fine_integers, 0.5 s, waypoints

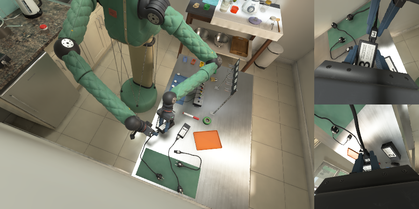R 683 526 132, -22 58 -79, -36 -80 -48, 20. L 628 561 134, 66 15 -73, -36 -79 -49, 50. Camera 942 601 1041, -44 -14 -88, -41 91 6
68310,52581,13226,-25003,3876,4275,1982,62846,56128,13374,-25217,7514,-8990,4975

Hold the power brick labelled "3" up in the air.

66990,53161,13088,-25021,3870,4249,0,62839,56124,13488,-25199,7513,-9014,3974
